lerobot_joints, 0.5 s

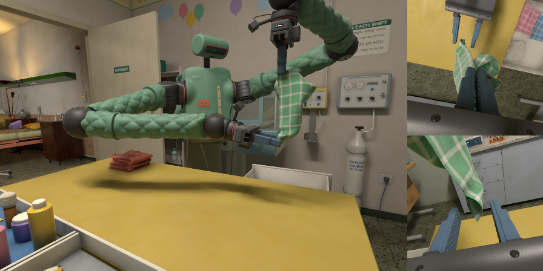R joints 74 43 -86 118 6 -28 72, 792 41 1026, 66 73 -18, 74 -67 0, 42. L joints 112 32 -92 97 109 -96 -66, 765 60 1232, 0 -1 -100, -74 67 -1, 4. Torso joints 653. Base. Camera 1330 -297 1143, -97 20 -16, 21 98 -2
{"right_j1.pos": 73.6, "right_j2.pos": 42.8, "right_j3.pos": -85.9, "right_j4.pos": 117.6, "right_j5.pos": 5.8, "right_j6.pos": -27.9, "right_j7.pos": 72.2, "right_grip.pos": 38, "left_j1.pos": 111.6, "left_j2.pos": 32.1, "left_j3.pos": -92.2, "left_j4.pos": 97.2, "left_j5.pos": 108.7, "left_j6.pos": -96.1, "left_j7.pos": -66.1, "left_grip.pos": 3, "t1.pos": 653.1, "forward.pos": 0.0, "left.pos": 0.0, "turn_left.pos": 0.0}

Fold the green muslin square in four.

{"right_j1.pos": 73.5, "right_j2.pos": 42.3, "right_j3.pos": -85.9, "right_j4.pos": 117.2, "right_j5.pos": 5.9, "right_j6.pos": -27.9, "right_j7.pos": 72.1, "right_grip.pos": 28, "left_j1.pos": 111.5, "left_j2.pos": 32.1, "left_j3.pos": -92.2, "left_j4.pos": 97.2, "left_j5.pos": 108.7, "left_j6.pos": -96.1, "left_j7.pos": -66.2, "left_grip.pos": 5, "t1.pos": 653.1, "forward.pos": 0.0, "left.pos": 0.0, "turn_left.pos": 0.0}
